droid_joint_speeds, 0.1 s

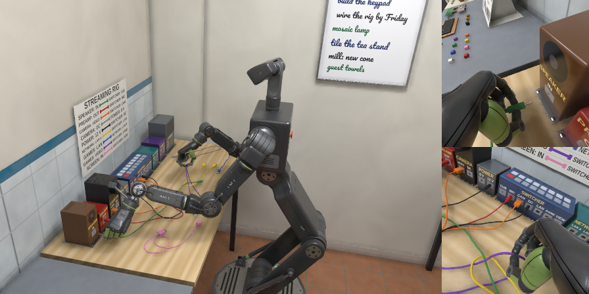R joints 19 14 -26 121 24 -89 35, 434 -43 907, -8 34 -94, 98 18 -2, 0, tips 18 36 106, 20 50 108, 6 45 64, -10 43 57, -22 42 51. L joints 31 18 6 72 -20 -77 87, 591 481 837, 41 -1 -91, 0 -100 1, 0, tips 18 -34 106, 19 -54 108, 7 -45 63, -10 -43 56, -22 -41 51. Torso joints 442. Base. Camera -81 1621 1826, 18 -89 -42, -98 -21 4

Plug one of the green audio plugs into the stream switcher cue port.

[0.00, 0.00, 0.00, 0.00, 0.00, 0.00, 0.00, 1.00, 0.000, 0.000, 0.000, 0.000, 0.000, 0.000, 0.000, 0.000, 0.000, 0.000, 0.000, 0.000, 0.000, 0.000, 0.000, 0.00, 0.00, 0.00, 0.00, 0.00, 0.00, 0.00, 1.00, 0.000, 0.000, 0.000, 0.000, 0.000, 0.000, 0.000, 0.000, 0.000, 0.000, 0.000, 0.000, 0.000, 0.000, 0.000, 0.000, 0.000, 0.000, 0.00]
